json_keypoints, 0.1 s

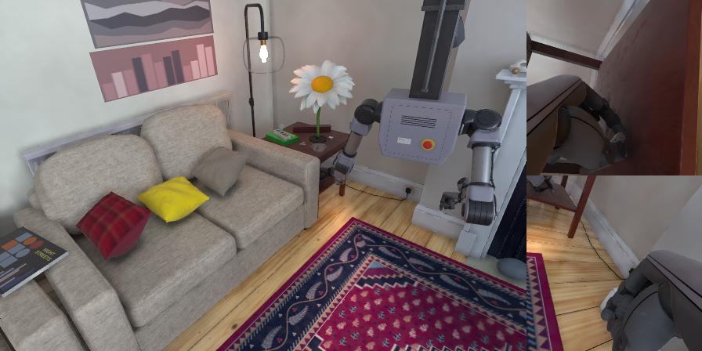R 197 -183 332, 6 21 -97, 82 54 17, 0, tips 21 44 80, 20 47 124, 5 44 75, -11 40 66, -27 38 60. L 390 572 201, -20 54 -82, -81 -56 -18, 0, tips 15 -37 124, 21 -58 125, 5 -44 64, -12 -43 56, -28 -40 52. Base. Camera -1364 -72 1315, 73 46 -50, 51 -86 -5
{"right": {"points": [189.2, -208.7, 449.2, 188.4, -188.3, 330.6, 204.8, -177.5, 334.0], "thumb": [21.0, 44.3, 80.4], "index": [20.4, 47.0, 124.4], "middle": [5.0, 43.7, 74.7], "ring": [-11.3, 39.6, 66.3], "little": [-27.0, 37.6, 59.6]}, "left": {"points": [414.0, 506.5, 299.1, 382.1, 566.0, 199.3, 398.3, 577.3, 202.9], "thumb": [14.7, -36.7, 124.4], "index": [21.4, -58.1, 125.2], "middle": [5.0, -44.2, 64.3], "ring": [-11.8, -42.8, 56.5], "little": [-27.7, -39.8, 52.0]}, "base": [0.0, 0.0, 0.000]}

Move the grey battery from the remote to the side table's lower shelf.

{"right": {"points": [189.2, -208.7, 449.2, 188.3, -188.3, 330.6, 204.8, -177.5, 334.0], "thumb": [21.0, 43.7, 80.3], "index": [19.9, 46.9, 124.9], "middle": [5.0, 43.2, 75.4], "ring": [-11.5, 39.3, 67.0], "little": [-26.9, 37.8, 59.8]}, "left": {"points": [413.8, 506.5, 299.0, 382.0, 566.1, 199.3, 398.2, 577.3, 202.9], "thumb": [14.9, -36.0, 124.4], "index": [21.4, -58.9, 125.1], "middle": [5.0, -44.2, 64.2], "ring": [-11.6, -42.8, 56.4], "little": [-27.5, -40.1, 51.7]}, "base": [-0.2, 0.0, 0.000]}
